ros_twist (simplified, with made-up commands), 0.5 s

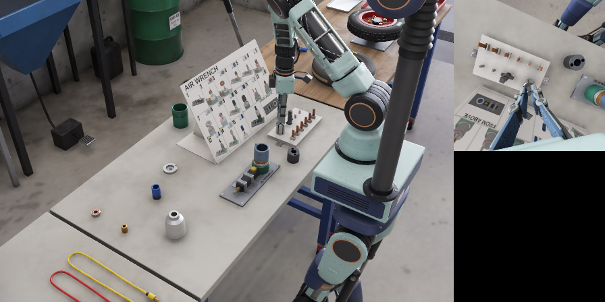R 407 -220 910, 0 0 -100, -59 80 0, 11. Base. Camera -330 1188 2029, 44 -64 -63, -83 -56 -1

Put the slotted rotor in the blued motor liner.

twist: {linear: {x: -0.003, y: 0.019, z: 0.075}, angular: {x: 0.00, y: 0.00, z: 0.00}}
gripper: {position: 0.000}
cmd_vel: {linear: {x: 0.000, y: 0.000}, angular: {z: 0.000}}
